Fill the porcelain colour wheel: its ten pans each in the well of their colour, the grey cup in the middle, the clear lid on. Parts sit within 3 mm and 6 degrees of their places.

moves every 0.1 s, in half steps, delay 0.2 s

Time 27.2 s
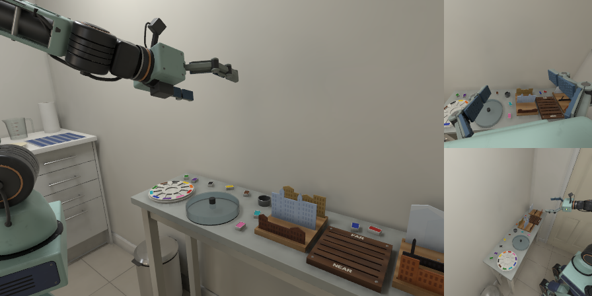C516 R491510415566529569575470441138e363460359

hold
B504497500
B515491500
B529483500
B540476500
B544473499
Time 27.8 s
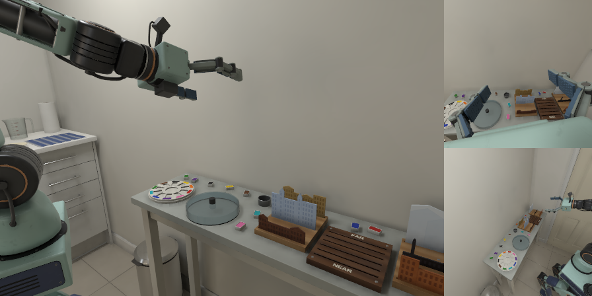C516 R496509415566529569575469441138e365460358

B542474499
B534479500
B522486500
hold
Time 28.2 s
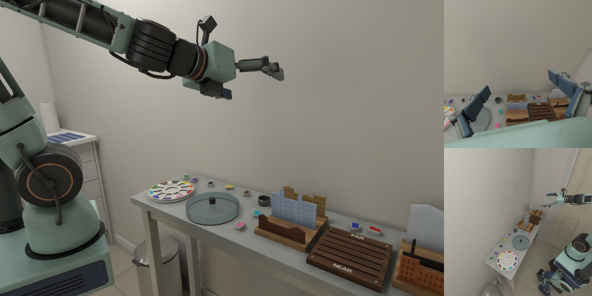C516 R518510414566529569575470441138e387460358

hold
hold
hold
hold
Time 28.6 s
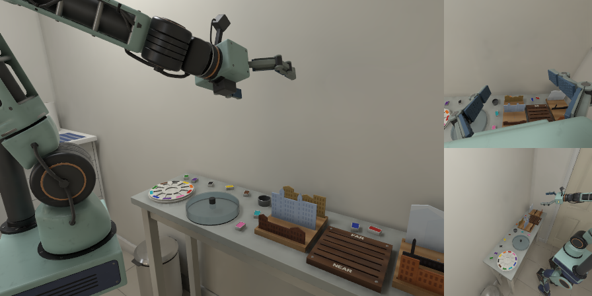C516 R522510414566529569575470441138e394460358

hold
hold
Re500502487
Re501508467
Re501512454
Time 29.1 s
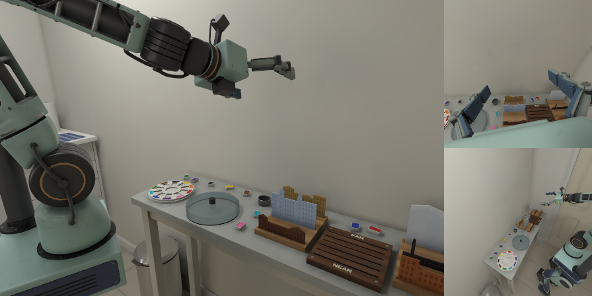C516 R522510414566529569575470441138e393460358

Re504514449
Re505514447
Re506516448
Re508520447
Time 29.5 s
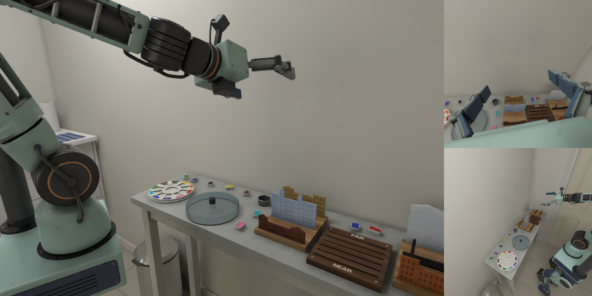C516 R522510414566529569575470441138e394463349

Re509520448
Re511520449
Re513520453
Re512520458
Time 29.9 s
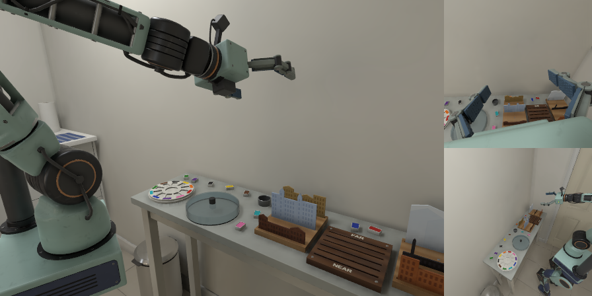C516 R522510414566529569575470441138e396467337

Re512520463
Re510518469
Re510516472
Re509514476
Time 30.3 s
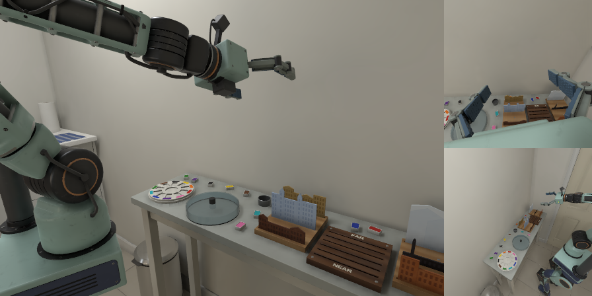C516 R522510414566529569575470441138e399471327

Re511514478
Re508514481
Re508512484
R498502506500502500460
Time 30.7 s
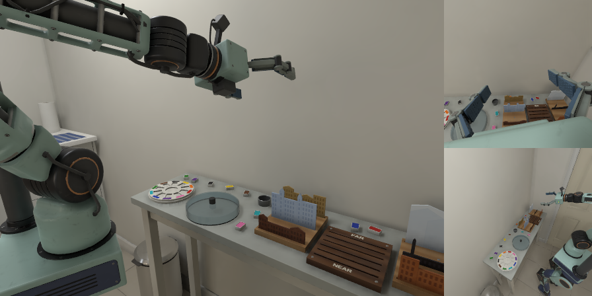C516 R522510414566529569575470441138e401475322

R494516523499506504460
R486532543495510509460
R480546559494514511460
R476554566494516511460
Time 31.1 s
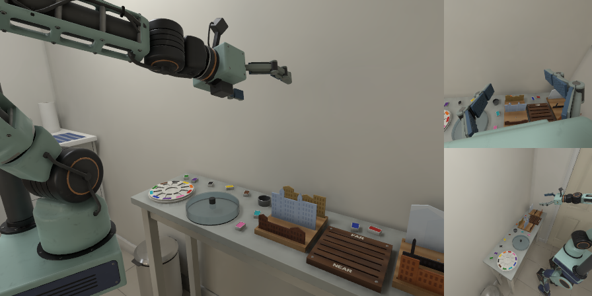C516 R521512417568531567574471439119e402475321

R474560572494516513460
R472566578494514516460
R472568581494512516465e520456602
R472568581494510516500e523462604
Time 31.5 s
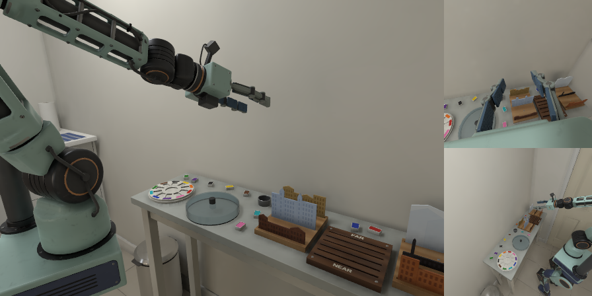C516 R516524432572541557568474432062e404466336

R472568581494506516500
R471566579494504516500
R471562579494502516500
R471564579496500515500
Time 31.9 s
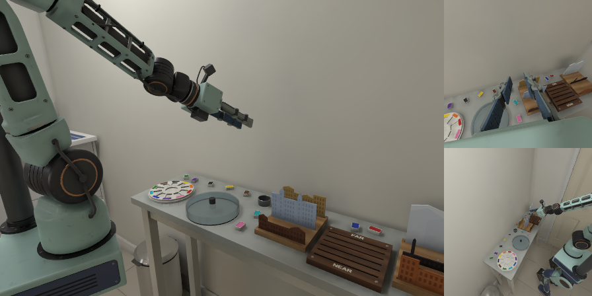C516 R509540450570552549566479428034e409457358

R471566582496498515500
R471564579494494516500
R471564579494492516500
R471564579494490516500
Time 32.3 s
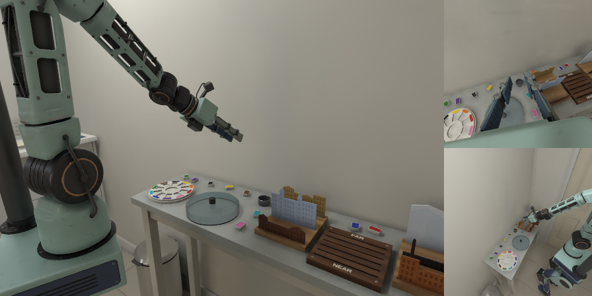C516 R503554467564562546568484428034e419455376

R471564579494488516500
R469564581493486515500
R469564581493484515500
R472564578493482515500
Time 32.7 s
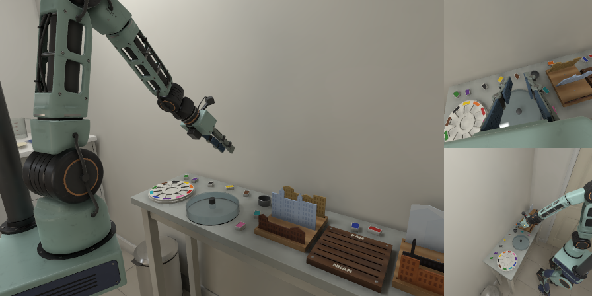C516 R496569485552571547575489434034e428458394

R471564579491478514500
R472562581493476512500
R473564579491474514500
R473564576490472512500
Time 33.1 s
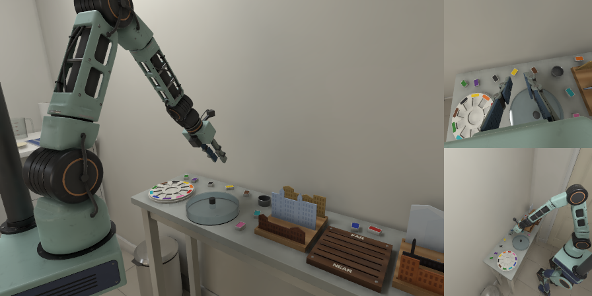C516 R489583503537579548584493446034e436465411

R473562576488470511500
R472560575490470510500
R474556569491470508500
R480548559492472506500
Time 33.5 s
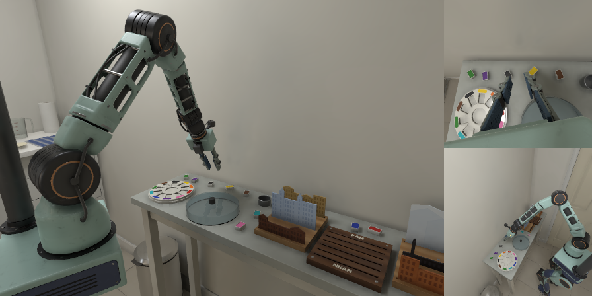C516 R483597520520586547594497465034e458478420

R484536544493478505500
R490524528497486503500
R494510513499492502500
hold
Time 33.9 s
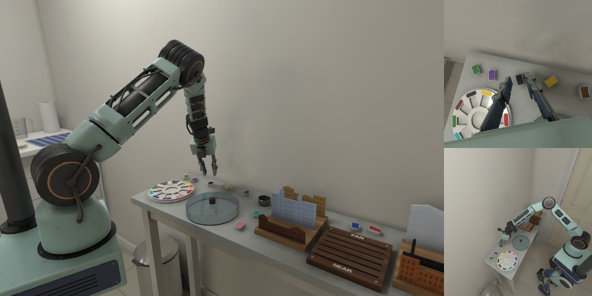C516 R478607531508590543598500483034e472495427

R502500501
hold
hold
hold
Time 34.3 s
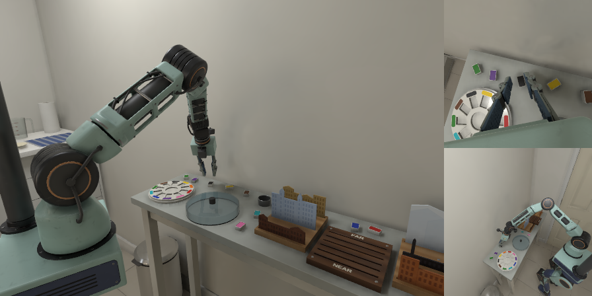C516 R478608532507590543599500485034e474498428

hold
R501514498
R505528497
R505536497
R504536498
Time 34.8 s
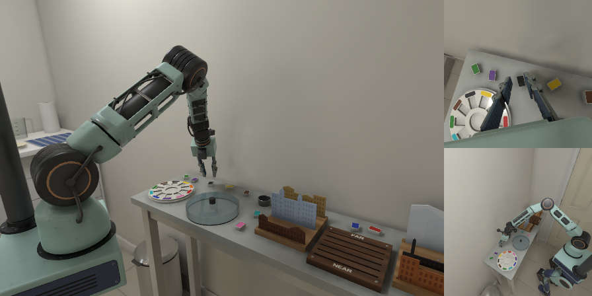C516 R478610532507590543599500485034e474499428

R500530500
R500522500
R501512498
R500504500
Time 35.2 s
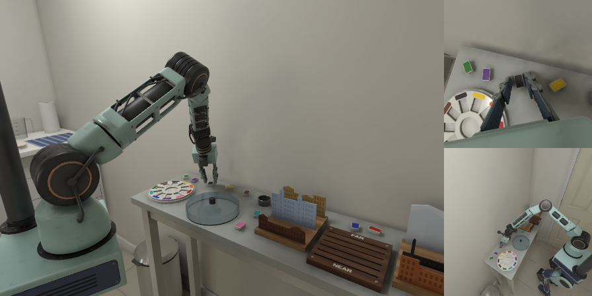C516 R479617532507590543599500485034e475502430

hold
hold
R500500500500502500482
hold
hold
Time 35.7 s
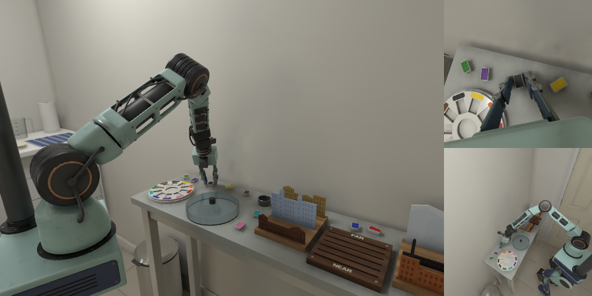C516 R479618532507590543599500485034e475503431

hold
hold
hold
R500496500500500500493
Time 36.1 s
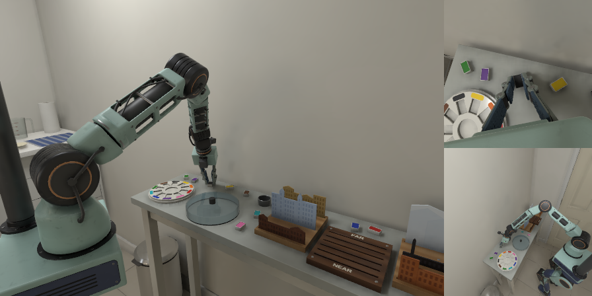C516 R479618532507590543599500484022e475503431

R497478500500504500504
R494460501500512500500
R483458499500522500500
R472462500500532500500
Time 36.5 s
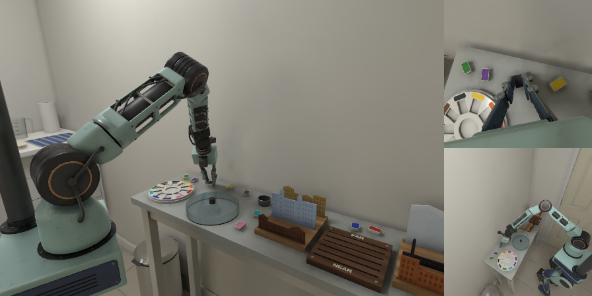C516 R479616532507590543598500483021e474501430

R457472501498536499500
R445480501498534499500
R420488499498526499500
R403492501501512498500e420474522
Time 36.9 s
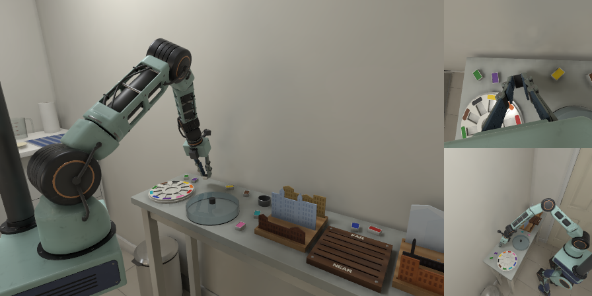C516 R473608532516590541593501462021e462492433

R405498499501490498500e447480511
R420500499500472500500e483488499
R439500501499466502500e505496494
R456500500499468502500
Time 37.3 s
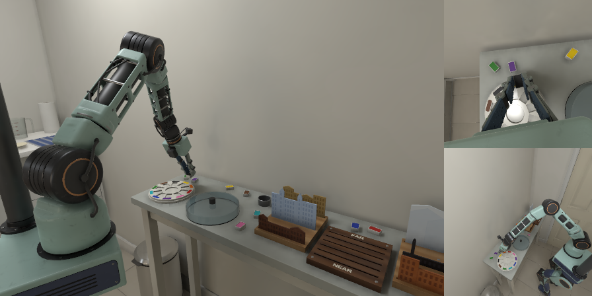C516 R454606531521589540589499455021e446486437

R466500500499472502500
R474500500500476503500
R479502501500478503500
R484502500500480500500
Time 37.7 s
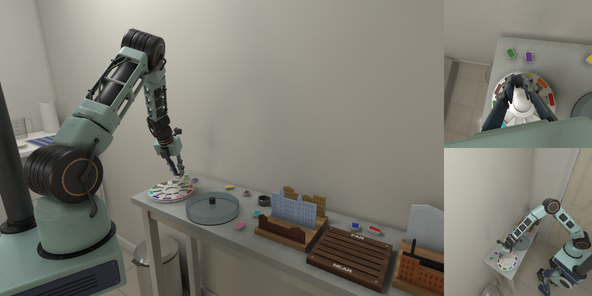C516 R443606531511590543597499477021e448486436

R486504501500482500500
R487506500500484500500
R494514501
R497520500
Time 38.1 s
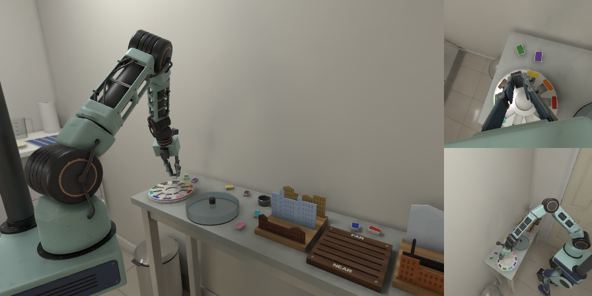C516 R439607531503590544600500492021e453488435

R500514500
R500504500
R500500500
hold
